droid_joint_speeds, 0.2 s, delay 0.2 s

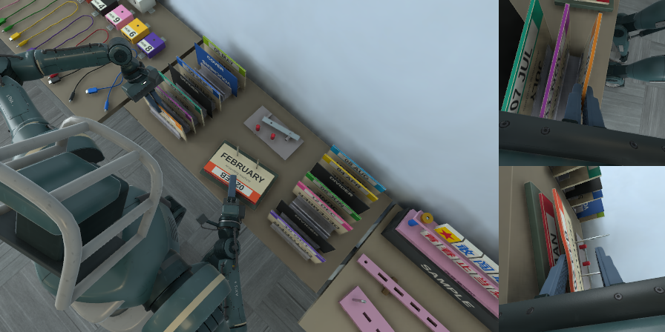R joints -13 35 -42 127 -39 -13 147, 353 -28 815, 76 65 -10, 10 3 99, 41. L joints 29 85 -37 116 110 -71 113, 354 305 863, 0 -50 -87, -100 0 0, 5. Torso joints 325. Base. Camera 154 -236 1807, 26 20 -95, 69 -72 4

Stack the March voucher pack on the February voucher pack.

[-0.18, 0.18, 0.06, 0.12, 0.05, 0.16, 0.01, 0.82, 0.27, 0.05, 0.23, 0.05, 0.22, -0.38, 0.20, 1.00, 0.000, 0.000, 0.000, 0.00]
